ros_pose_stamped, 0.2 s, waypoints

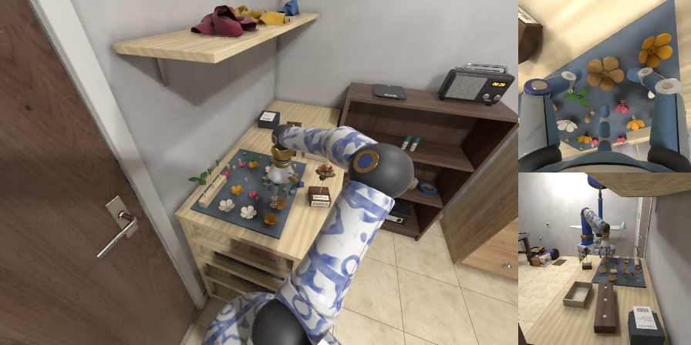R 394 -308 925, 0 0 -100, 49 87 0, 74, tips 0 -45 147, 39 22 147, -39 22 147. Base. Camera 6 98 1504, 60 -48 -65, -62 -78 0
pose: {position: {x: 0.3939, y: -0.3077, z: 0.9249}, orientation: {x: 0.255, y: 0.967, z: 0.000, w: 0.001}}
gripper: {position: 0.0737}
thumb: {thumb_x: 0.0000, thumb_y: -0.0450, thumb_z: 0.1470}
index: {index_x: 0.0389, index_y: 0.0224, index_z: 0.1468}
middle: {middle_x: -0.0386, middle_y: 0.0224, middle_z: 0.1467}
base: {forward: 0.0000, left: 0.0000, turn_left: 0.000}

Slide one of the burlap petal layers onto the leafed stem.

pose: {position: {x: 0.3939, y: -0.3077, z: 0.9197}, orientation: {x: 0.255, y: 0.967, z: 0.000, w: 0.000}}
gripper: {position: 0.0739}
thumb: {thumb_x: 0.0000, thumb_y: -0.0452, thumb_z: 0.1470}
index: {index_x: 0.0391, index_y: 0.0226, index_z: 0.1468}
middle: {middle_x: -0.0389, middle_y: 0.0225, middle_z: 0.1473}
base: {forward: -0.0001, left: -0.0001, turn_left: 0.000}
